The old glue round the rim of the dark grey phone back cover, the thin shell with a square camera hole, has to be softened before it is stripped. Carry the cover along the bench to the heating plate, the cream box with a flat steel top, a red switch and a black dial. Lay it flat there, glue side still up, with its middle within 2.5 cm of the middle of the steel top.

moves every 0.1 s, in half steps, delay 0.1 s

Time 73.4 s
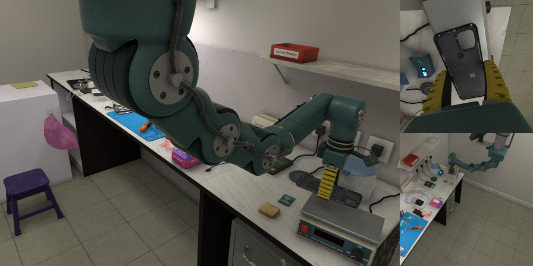C525 R593618420500600500440500420069e528568383

R544536456
R530544469
R514544483499502498500
R508534492
R504524498
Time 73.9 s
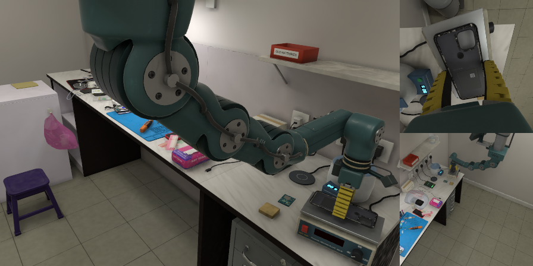C525 R602628411500600499440499420069e534565380

R502516499
hold
hold
R500500500
hold
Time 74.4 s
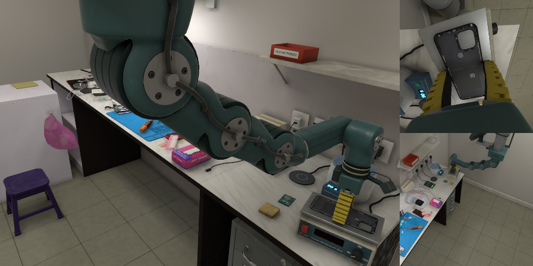C525 R602631411501600500440500420069e534565380

hold
hold
R500500500500500500515
hold
hold
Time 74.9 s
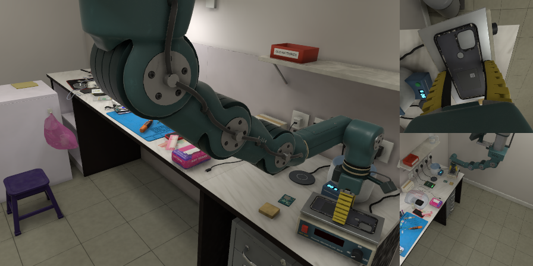C525 R602631411501600500439500420073e534565380

hold
R500498500
R500484500
R497464499
R489436496
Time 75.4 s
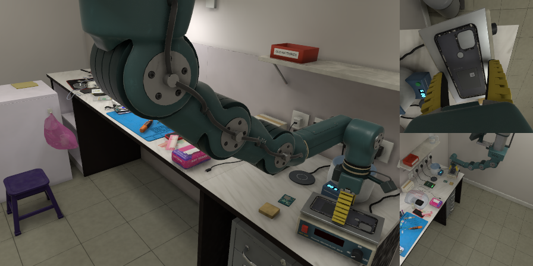C525 R602629411501600500439500420083e534565380

R479416487
R468424482
R462448478
R470474483
hold
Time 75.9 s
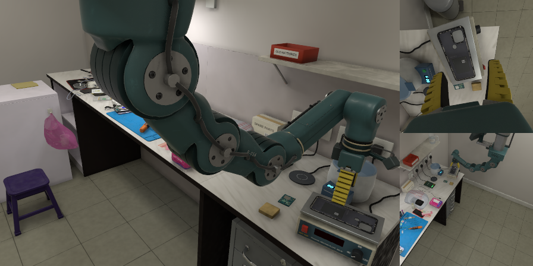C525 R596611407502600500440501420083e529571377

R500498500
R500500500
hold
hold
hold
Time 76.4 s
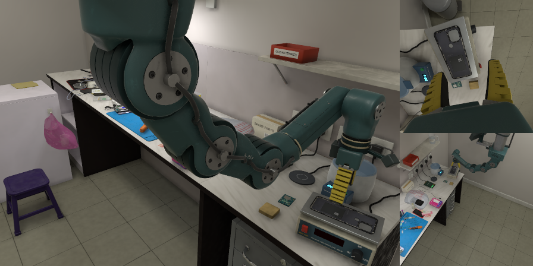C525 R594610406501600500440500420083e528572376

hold
hold
hold
hold
hold
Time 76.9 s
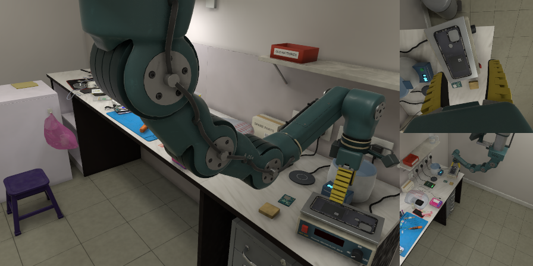C525 R594610406501600499440500420083e528572376

done
